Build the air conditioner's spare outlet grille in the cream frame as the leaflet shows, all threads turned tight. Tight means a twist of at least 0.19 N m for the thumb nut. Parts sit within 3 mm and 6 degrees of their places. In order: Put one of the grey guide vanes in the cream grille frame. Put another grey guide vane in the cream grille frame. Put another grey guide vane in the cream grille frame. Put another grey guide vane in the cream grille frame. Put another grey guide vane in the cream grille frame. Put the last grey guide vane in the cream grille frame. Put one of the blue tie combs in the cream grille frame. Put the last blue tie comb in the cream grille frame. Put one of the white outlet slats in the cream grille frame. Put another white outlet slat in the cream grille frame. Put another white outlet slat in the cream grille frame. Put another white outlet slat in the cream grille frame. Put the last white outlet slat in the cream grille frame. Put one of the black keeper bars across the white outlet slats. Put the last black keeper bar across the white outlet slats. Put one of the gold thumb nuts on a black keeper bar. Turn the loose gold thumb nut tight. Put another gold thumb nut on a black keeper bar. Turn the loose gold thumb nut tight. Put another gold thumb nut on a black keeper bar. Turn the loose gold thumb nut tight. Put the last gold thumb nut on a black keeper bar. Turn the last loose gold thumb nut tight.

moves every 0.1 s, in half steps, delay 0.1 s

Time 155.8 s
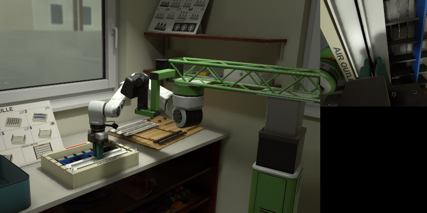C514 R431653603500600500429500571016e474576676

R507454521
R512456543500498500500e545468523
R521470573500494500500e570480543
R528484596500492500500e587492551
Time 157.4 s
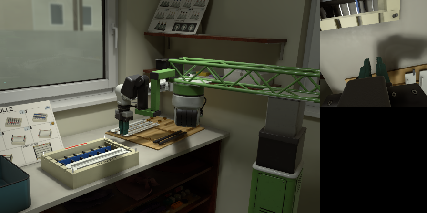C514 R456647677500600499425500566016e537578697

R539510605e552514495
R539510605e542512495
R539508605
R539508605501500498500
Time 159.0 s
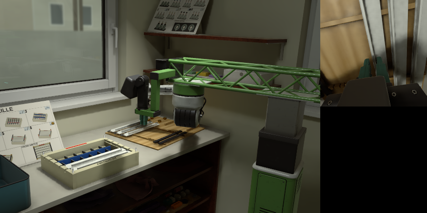C514 R480656746500600500422500563016e550590697

R500516500
R500534500
R500540500
R500532500
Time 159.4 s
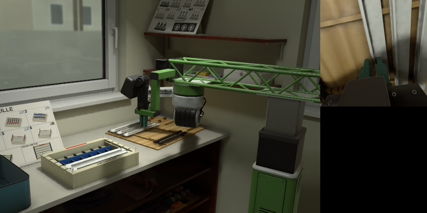C514 R480660746500600500422500563016e550592698

R500518500
hold
hold
R500500500500500500484
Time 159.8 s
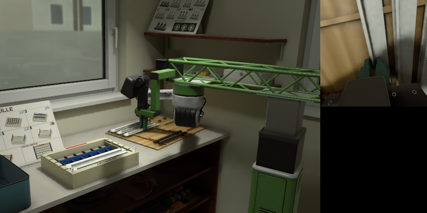C514 R480664746500600500422500563016e550595698

hold
hold
hold
hold
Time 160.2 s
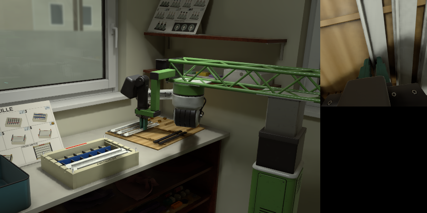C514 R480664746500600500422500563015e550595698

hold
hold
hold
hold
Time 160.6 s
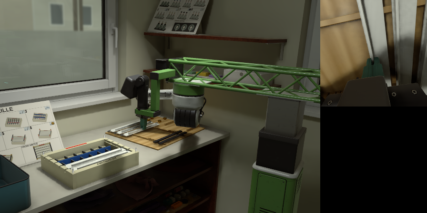C514 R480664746500600500422500563004e550595698

hold
R501480498
R498460493e501474498
R490440474e507456495
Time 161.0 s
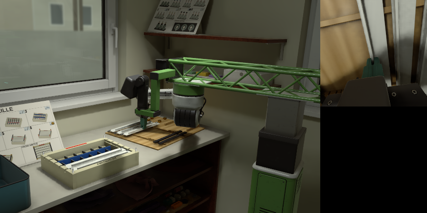C514 R480661746500600500422500563004e550594698

R480432451500502500500
R472436426499504502500
R466448411497504500500e509462492
R463458405497504500500e499464494
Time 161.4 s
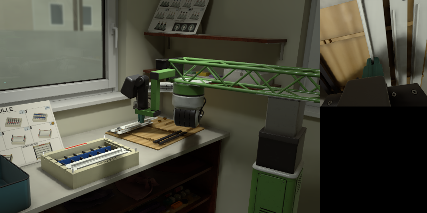C514 R476650737500600501423500564004e552586697

R460466402500504500500e494468495
R459474401499504502500e490474497
R456480398e480478499
R456484398497502500500e473482502
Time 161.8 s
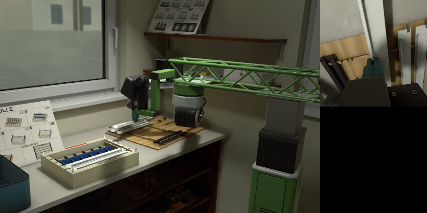C514 R468643716500600500425500566004e551579695

R454488397e465484503
R454490400e462486503
R454494400e455486502
R454494400499502502500e448486502
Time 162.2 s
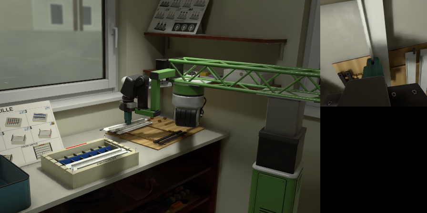C514 R457640692500600500425500567004e544575696

R453494399e443486501
R453498399e434488499
R454500400e428490497
R456500398e424490493
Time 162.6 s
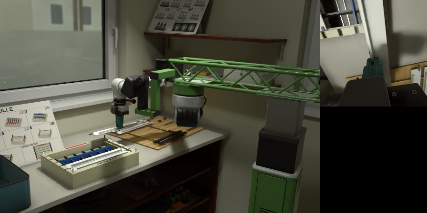C514 R447639671499600499426500567004e532572696

R456500398499500502500e422490489
R456502398e417492485
R456502401499502502500e414494480
R456504398e410496475
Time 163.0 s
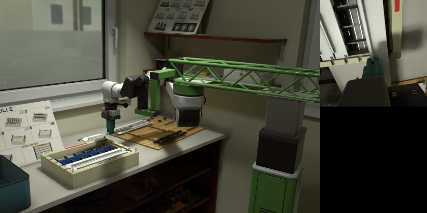C514 R438640649499600499426500568004e515570693

R458506398497502500500e410498469
R460508396e409498464
R460512399499504502500
R463516405
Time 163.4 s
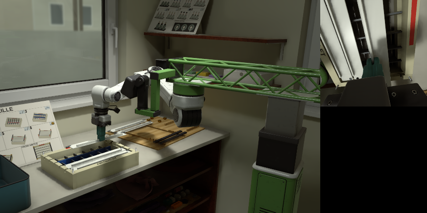C514 R429641627499600498427500569004e495569687

R469518414499504502500
R478520437e445508466
R487520462
R492510484500500500500
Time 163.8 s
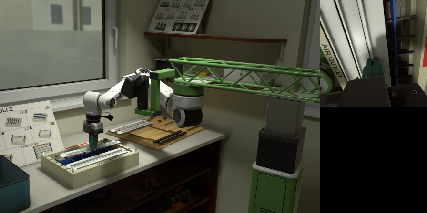C514 R423646612498600498429500570004e480571678

hold
hold
hold
hold
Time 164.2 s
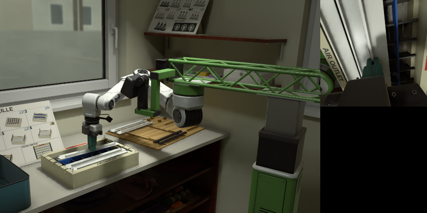C514 R423647610498600498429500571004e477572677

R502506501
R502512501499500502500
R503516502
R505514504499500502500
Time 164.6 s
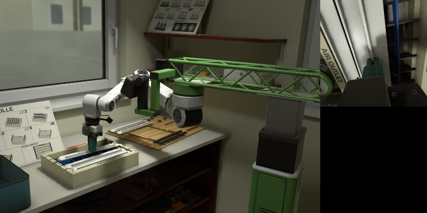C514 R423648611497600497429500571004e478573677

R503512502
R502510501
R500508500502500497500
R500508500505500497500
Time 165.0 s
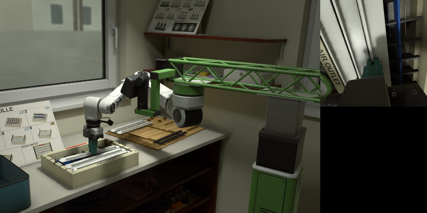C514 R423651611497600497429500571004e478575678

R500508500505500497500
R500508500
R498506499501500498500
hold
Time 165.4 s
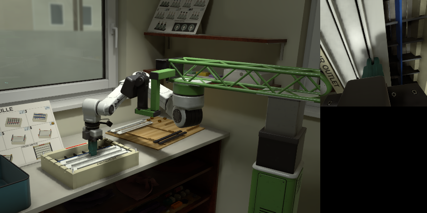C514 R423653611500600500429500571004e476575677

hold
hold
R500500500500500500512
hold
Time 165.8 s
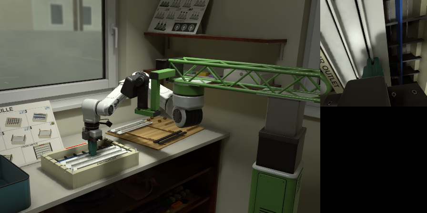C514 R423653611500600500429500571004e475575677

hold
hold
hold
hold
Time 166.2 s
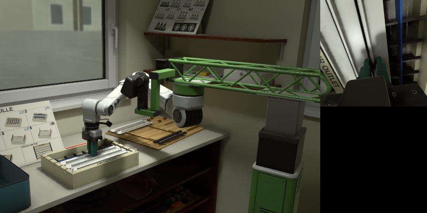C514 R423653611500600500429500571016e475575677

hold
hold
R501482498
R503464502
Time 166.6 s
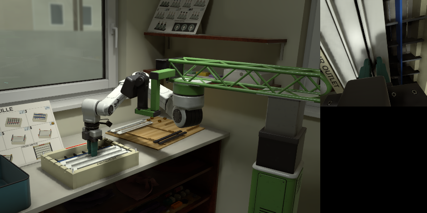C514 R423653611500600500429500571016e475575677

R507456521e525468507
R514458544500498500500
R522470571500496500500
R531486593500494500500
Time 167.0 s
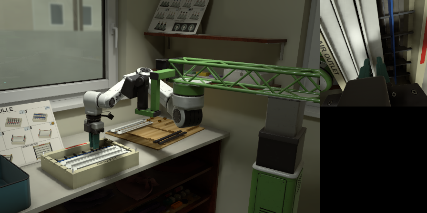C514 R425644617500600500428500570016e481570679

R534498606500494500500e587502548
R535504607500496500500e587502541
R535506607501496498500e585508537
R537508608501496498500e586510533
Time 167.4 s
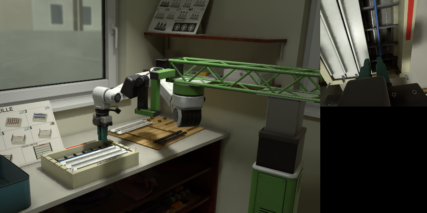C514 R432644639500600500426500567016e498570688

R537506608e586508527
R538508607500498500500e582510522
R538508604e576514517
R539508605500498500500e570514512
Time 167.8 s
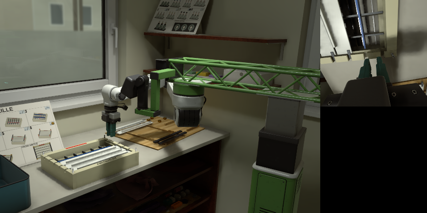C514 R440646662500600500424500565016e516573694

R538508607e567514509
R538508607502498501500e562512506
R539508605e553514504
R539508605501498498500e549516503
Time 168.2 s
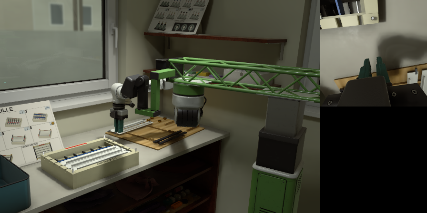C514 R448648684500600500423500564016e531576697

R536508605e540514501
R536508605500498500500e533514500
R535508607e527516501
R535510607e519518502
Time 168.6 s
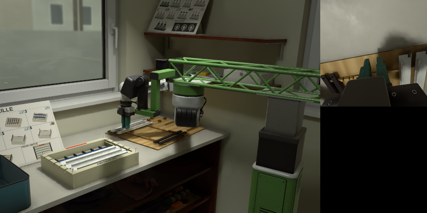C514 R456649707500600499423500563016e540579697

R535510607e510520503
R532508607503498500500e503518502
R531510606e495520503
R528512606e483522505
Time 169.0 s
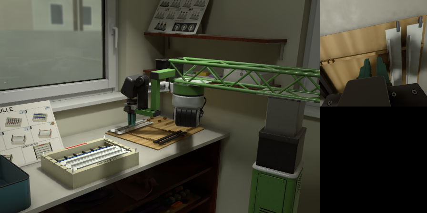C514 R463651730500600500422500563016e542583698

R525514604e472522506
R521514593e468522505
R514512570
R510510546
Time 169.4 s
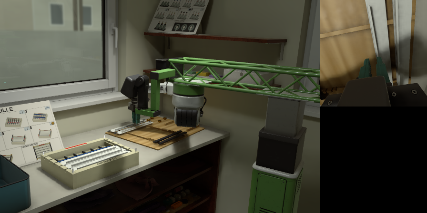C514 R468654750500600500422500563016e537588699

R503506522
hold
hold
R500500500500500500500
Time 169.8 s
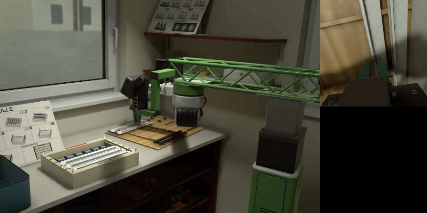C514 R469656755500600500422500562016e534590699

hold
hold
hold
hold
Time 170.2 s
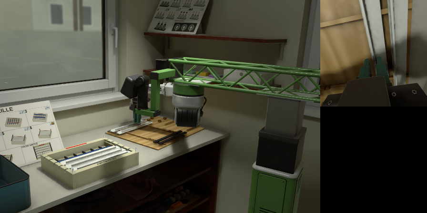C514 R469656755500600500422500562016e534590699

R498516499
R498534499
R501540498
R501532498
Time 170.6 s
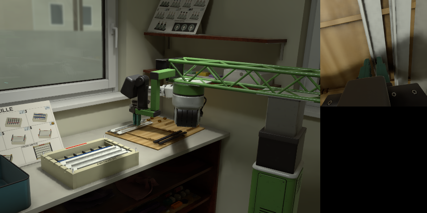C514 R468660755500600500422500562016e534592699

R500518500
hold
hold
R500498500500500500484
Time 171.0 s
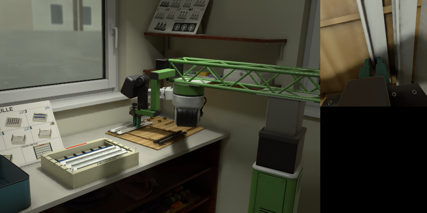C514 R469664755500600500422500562016e534595700

hold
hold
hold
hold
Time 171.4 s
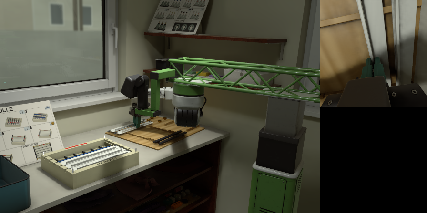C514 R469664755500600500422500562005e534595699

hold
hold
hold
R500480497e500484500
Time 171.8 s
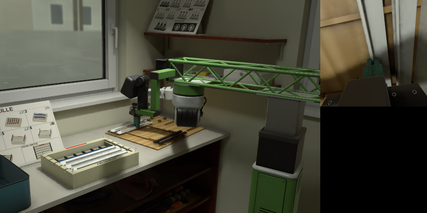C514 R469664755500600500422500562004e534595700

R498462493e500472500
R490446471e510460497
R478442447500502500500
R470448422500504500500
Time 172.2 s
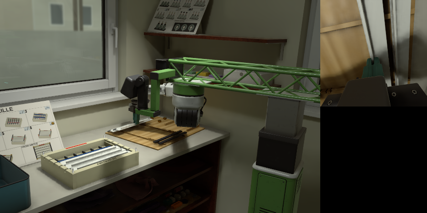C514 R467656751500600500422500563004e535590699

R465464409497504500500
R461474401497504500500e509472495
R457480400e502472494
R457482400499502502500e492476497
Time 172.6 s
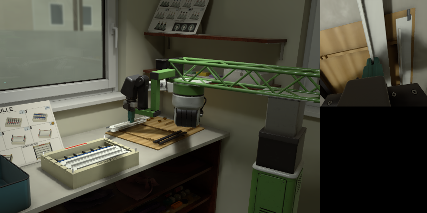C514 R460649734500600500424500565004e538583698

R454482400499504502500e488476496
R454482400e480478497
R454484400e471484498
R456484401497502500500e467484497
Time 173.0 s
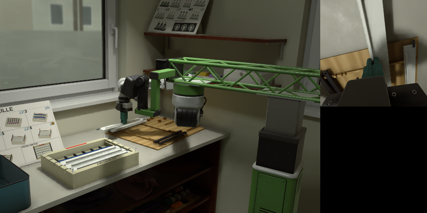C514 R450645710499600500425500567004e536578697

R455482403e461480495
R453482401499502502500e454480494
R453484401500502500500e449484493
R454484400e443484491
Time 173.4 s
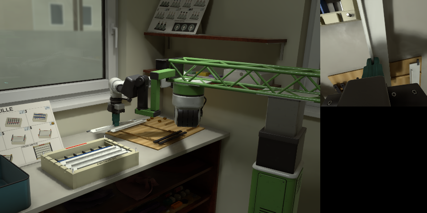C514 R440641689499600499426500568004e528574696

R454486400499502502500e439484487
R454488400e440486486
R457490400499502502500e437488483
R457492400e432488479
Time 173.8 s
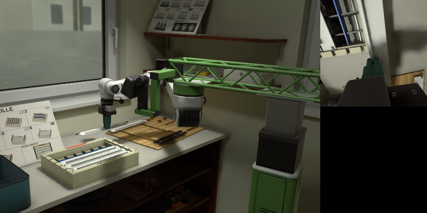C514 R431639668499600499427500569004e515571694

R460494399e429490477
R461500398498502499500e427492473
R464504397e427496470
R468512395499502502500e428502468
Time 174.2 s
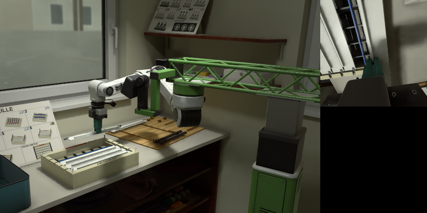C514 R422638647499600499428500570004e500568689

R472518396e429506467
R476524402e432508464
R479526414e438514466
R486526438e454514474
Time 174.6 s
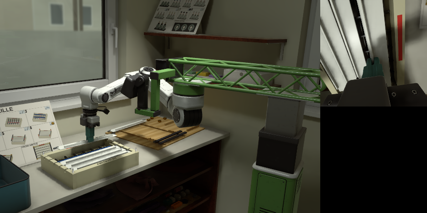C514 R417643625498600498429500570004e485569681

R491522463499502502500
R495514483
R499504494
hold
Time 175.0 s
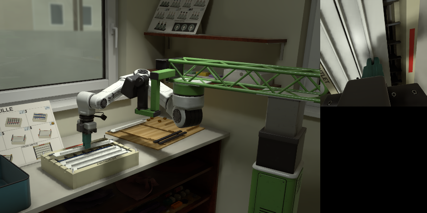C514 R415647618498600498429500571004e478572677

hold
hold
hold
R500504500
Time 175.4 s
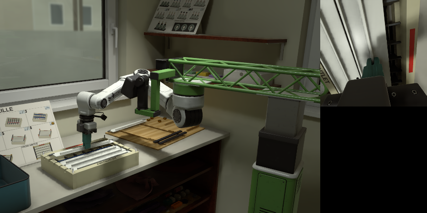C514 R415647618498600498429500571004e478572677

R502512501499500502500
R503514502
R503512502
R503512502
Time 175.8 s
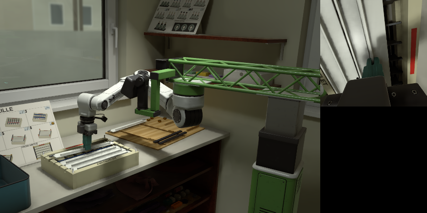C514 R415649619497600497429500571004e478573678

R502512501
R502510501501500498500
R501508498502500497500
R498508499505500497500
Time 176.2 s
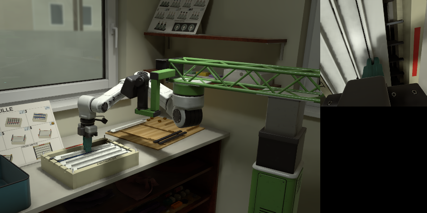C514 R416652619498600498429500571004e478575678

R498508499505500497500
hold
hold
hold
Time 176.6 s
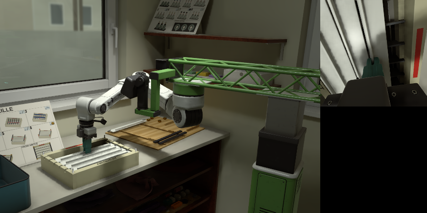C514 R415653619500600500429500571004e476575677

R500500500500500500512
hold
hold
hold
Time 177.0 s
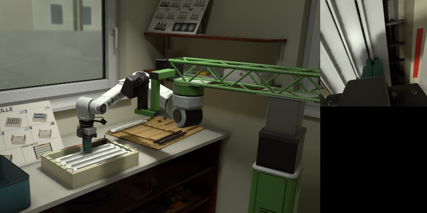C514 R415653619500600500429500571011e476575677

hold
hold
hold
hold
